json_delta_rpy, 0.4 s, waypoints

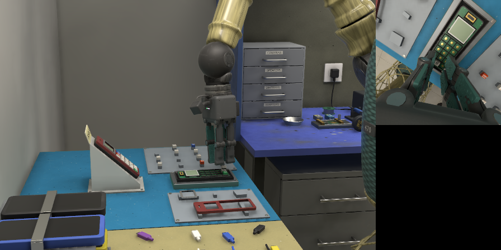R 541 -61 59, -4 14 -99, 33 -93 -14, 21. Camera 753 1124 440, -11 -96 -25, -99 11 0

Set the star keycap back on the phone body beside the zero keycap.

{"arm": {"position": {"x": -7.5, "y": -5.0, "z": 2.0}, "rotation": {"roll": 11.6, "pitch": -5.4, "yaw": 22.0}}}
